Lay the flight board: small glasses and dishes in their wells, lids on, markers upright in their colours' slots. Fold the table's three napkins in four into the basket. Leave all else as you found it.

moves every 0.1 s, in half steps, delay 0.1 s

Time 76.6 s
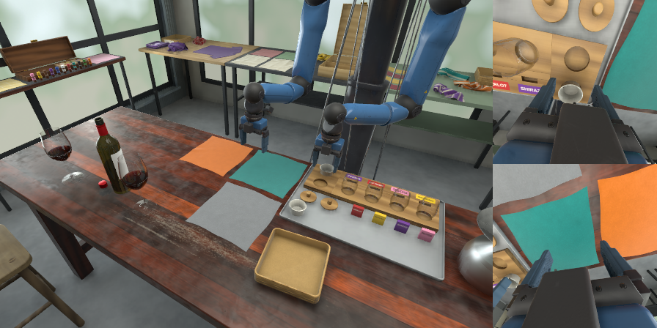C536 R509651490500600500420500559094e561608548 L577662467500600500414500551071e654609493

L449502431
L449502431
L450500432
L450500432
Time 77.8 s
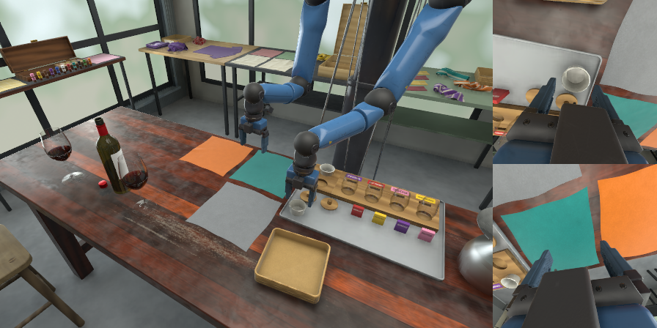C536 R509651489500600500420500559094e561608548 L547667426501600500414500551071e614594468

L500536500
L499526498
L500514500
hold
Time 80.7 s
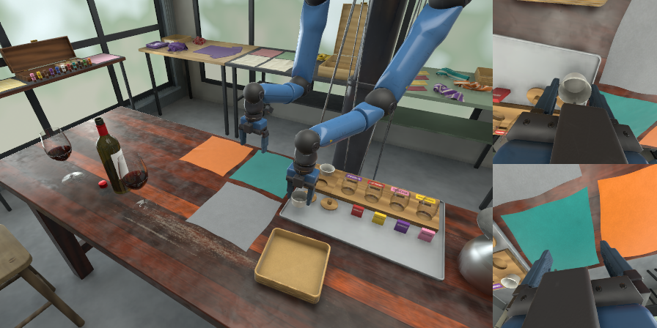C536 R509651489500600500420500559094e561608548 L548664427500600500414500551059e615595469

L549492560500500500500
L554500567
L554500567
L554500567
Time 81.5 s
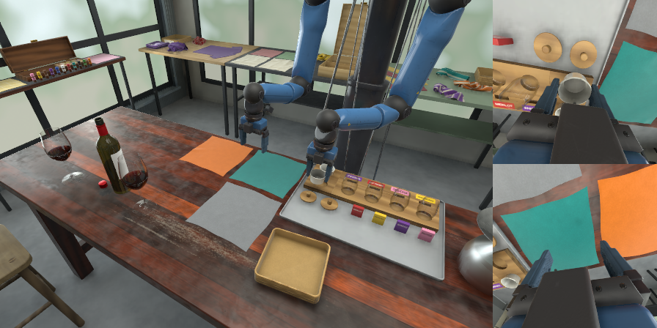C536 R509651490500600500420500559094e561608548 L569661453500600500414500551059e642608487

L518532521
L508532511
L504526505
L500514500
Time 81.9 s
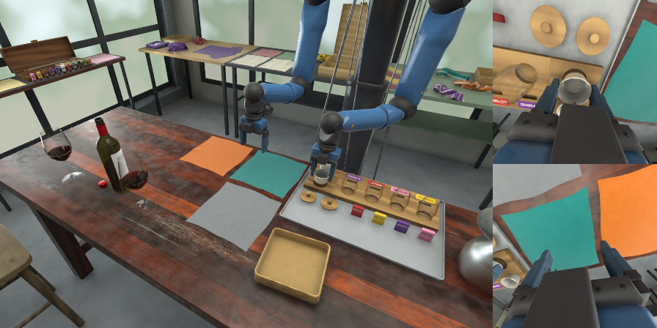C536 R509651490500600500420500559094e561608548 L574667459500600500414500551059e647609490

L500504500
hold
hold
L500500500
L500504500
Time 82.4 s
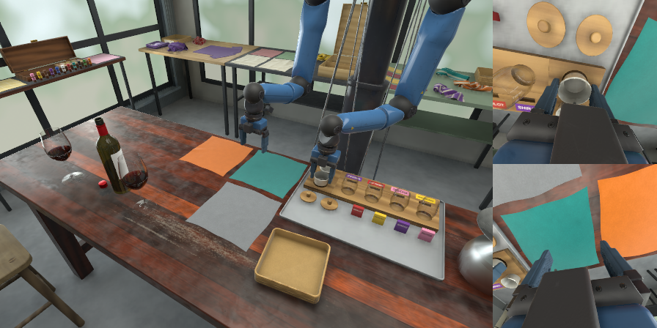C536 R509651490500600500420500559094e561608548 L574669459500600500414500551059e648609490

L500506500
L500506500
L500506500
L500506500
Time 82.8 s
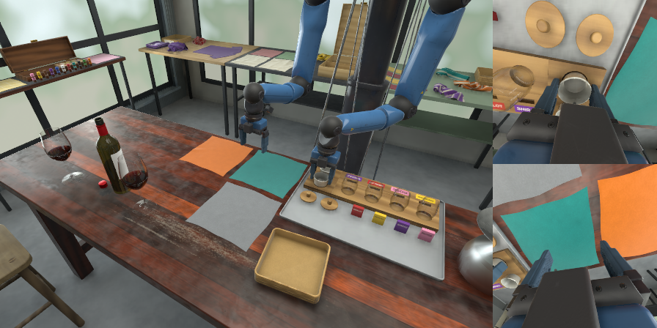C536 R509651489500600500420500559094e561608548 L574670459500600500414500551059e648609490

L500508500
L500508500
L500506500
L500506500
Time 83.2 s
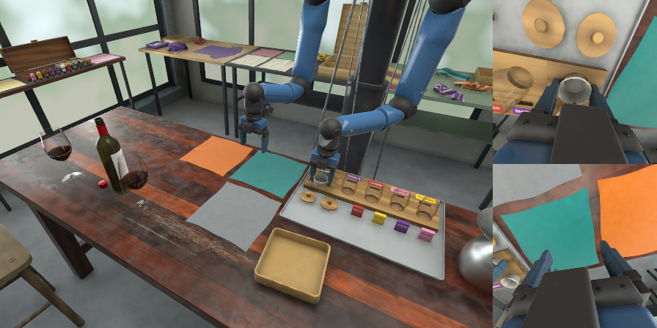C536 R509651490500600500420500559094e561608548 L574672459500600500414500551059e647609490

L500506500
L500500500
hold
hold
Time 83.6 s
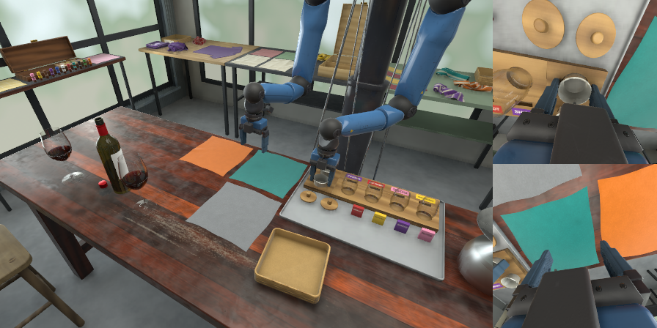C536 R509651490500600500420500559094e561608548 L574672459500600500414500551059e647609490

hold
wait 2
L500500500500500500512
hold
hold
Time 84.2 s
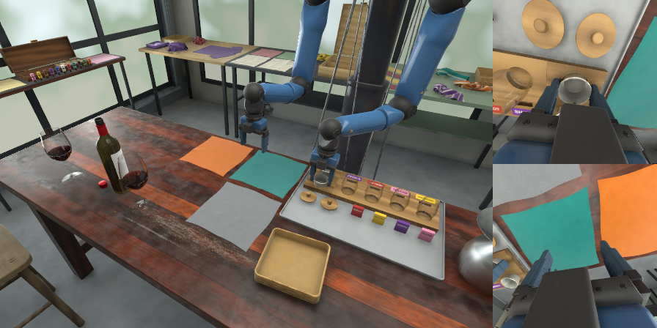C536 R509651490500600500420500559094e561608548 L574672459500600500414500551059e647609490

hold
hold
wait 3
L501488502
L500474500
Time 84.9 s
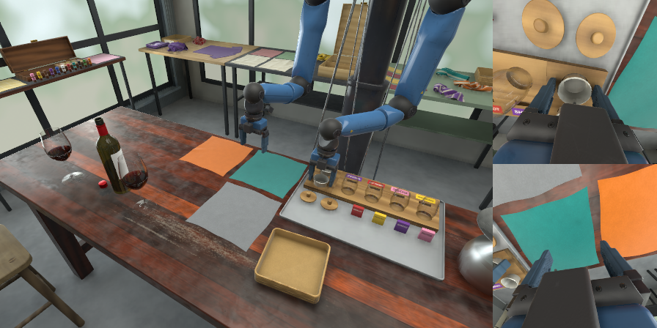C536 R509651490500600500420500559094e561608548 L574672459500600500414500551071e647609490

L496462495
L489456488500500500493
L477470475
L466490461
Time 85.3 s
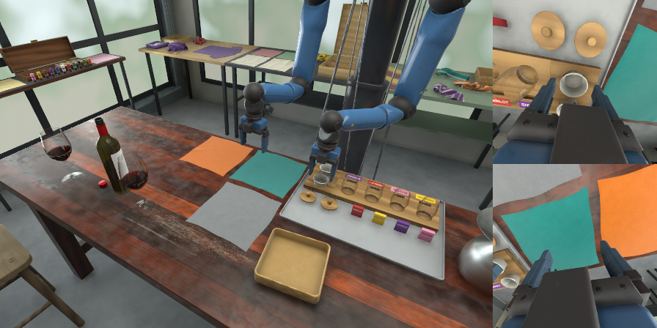C536 R509651490500600500420500559094e561608548 L572664457500600500414500551071e646609490

L461500454
L460504452
L464508457500500500493
L468510464
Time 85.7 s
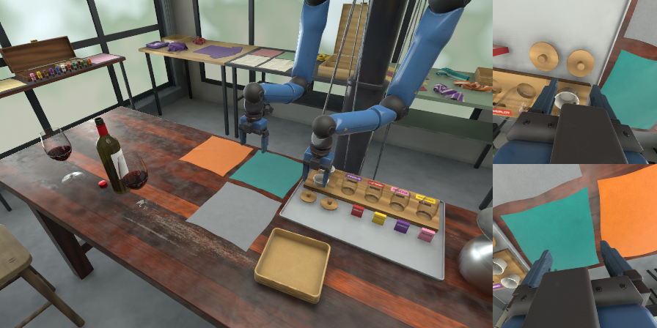C536 R509651489500600500420500559094e561608548 L564664447500600500414500551058e636606484

L477518475498500501493
L487524485
L495528494500500500493
L499530498
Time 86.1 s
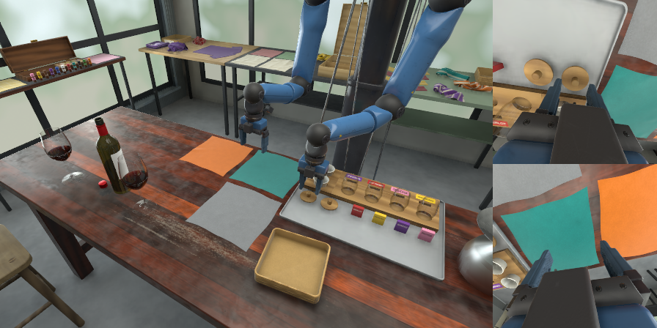C536 R509651489500600500420500559094e561608548 L559669442500600500414500551044e630604480

L500528500498500501493
L501524502
L501514502500500500496
hold
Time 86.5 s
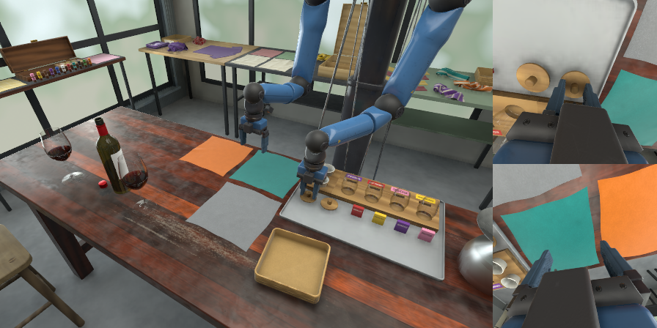C536 R509651489500600500420500559094e561608548 L559675442500600500414500551032e629604480

hold
L500498500500500500493
hold
L500498500500500500493
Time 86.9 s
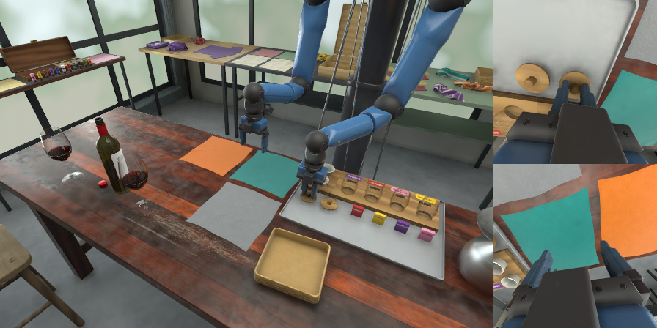C536 R509651489500600500420500559094e561608548 L559675442500600500414500551025e629604479

hold
L500500500500500500493
hold
hold
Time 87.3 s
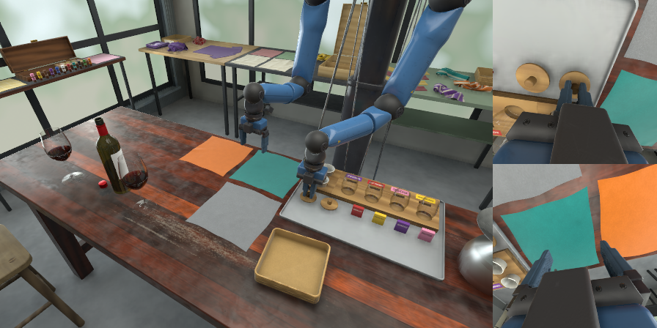C536 R509651490500600500420500559094e561608548 L559675442500600500414500551015e629604479

L500500500500500500494
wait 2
L500490500
L500476500
L501462502
L501454502
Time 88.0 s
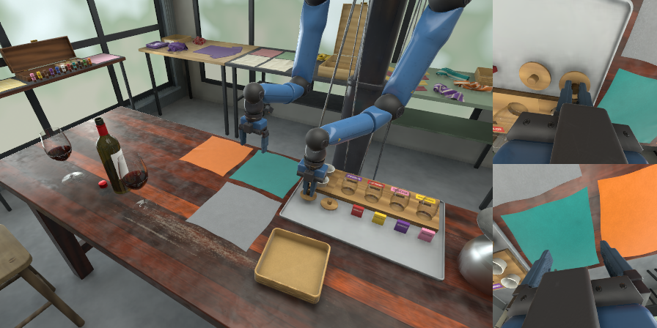C536 R509651489500600500420500559094e561608548 L559671442500600500414500551015e629604480

L505450506
L511452514
L523466531
L533478545
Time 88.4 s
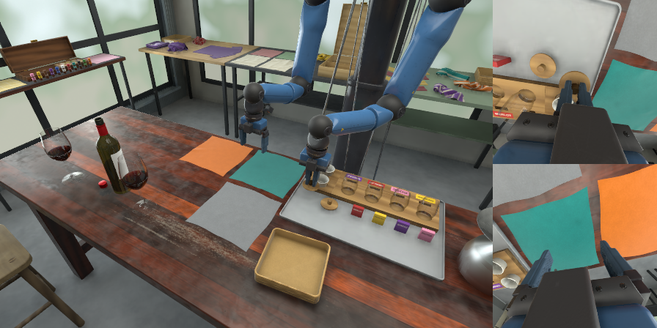C536 R509651489500600500420500559094e561608548 L561661445500600500414500551015e631605481

L543490558
L546498563
L547500564
L549500566
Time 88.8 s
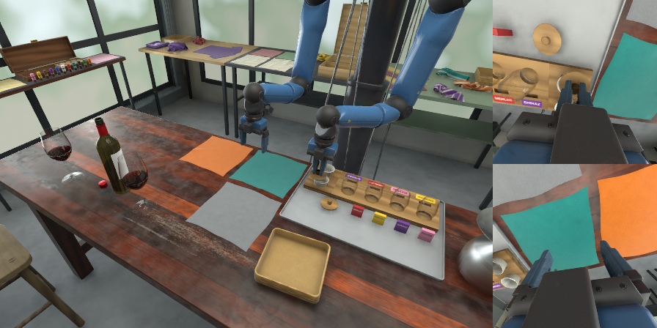C536 R509651490500600500420500559094e561608548 L570659458500600500414500551015e642608488

L547500564
L546502563
L540506555
L534510542
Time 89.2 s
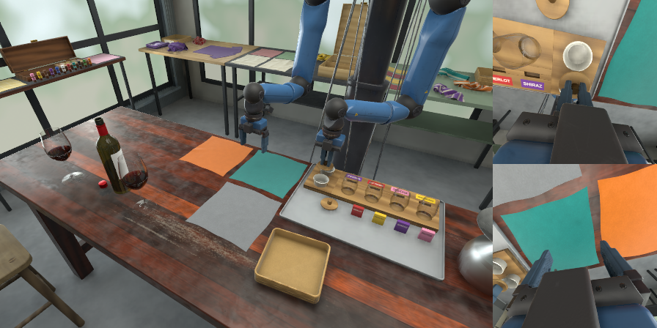C536 R509651490500600500420500559094e561608548 L581659472500600500414501551015e655609494

L519516526
L508520511
L502512503
hold
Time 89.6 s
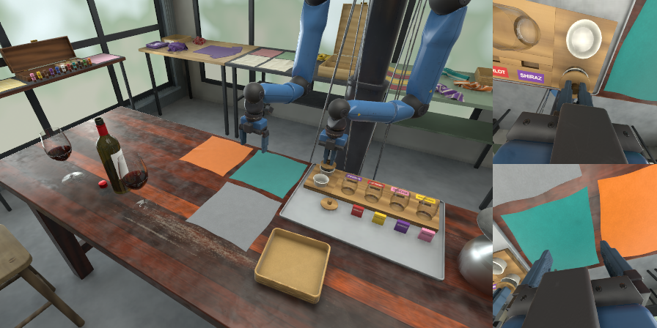C536 R509651490500600500420500559094e561608548 L584663477501600500414501551015e661609496

hold
L500500500
hold
L500502500
L500506500
L500508500
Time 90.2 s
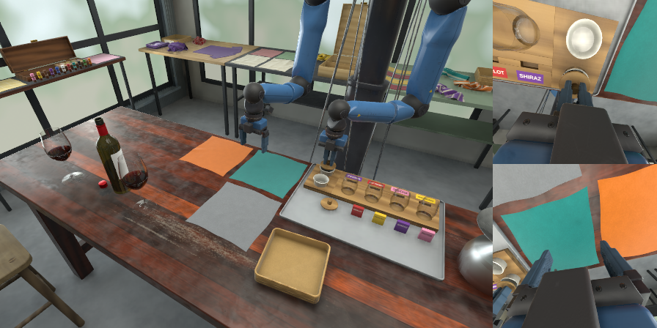C536 R509651490500600500420500559094e561608548 L584663476500600500414500551015e661609496

L500508500
L500506500
L500506500
L500508500
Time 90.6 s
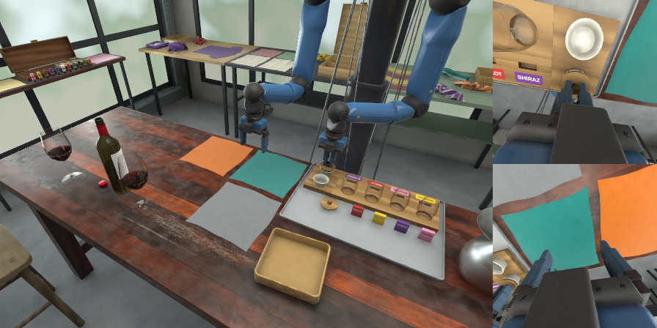C536 R509651490500600500420500559094e561608548 L584665476500600500414500551015e661609496

L500508500
L500506500
L501506502
L501510502
